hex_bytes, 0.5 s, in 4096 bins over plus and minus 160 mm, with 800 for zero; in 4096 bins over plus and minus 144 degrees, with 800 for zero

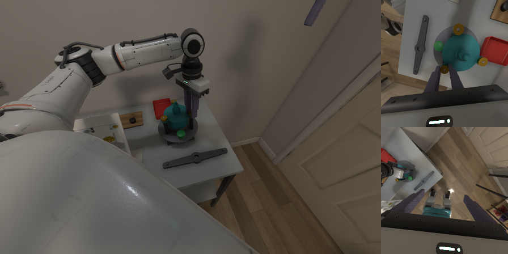R 237 28 206, 0 100 0, 82 0 -57, 128. L 4 366 411, 0 100 0, -66 0 76, 27. Base. Head 35 48. Camera 1363, 0 74 67, 100 0 0

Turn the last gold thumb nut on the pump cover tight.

8008008008008008000008008027FA8008015D0B5C800800800800800
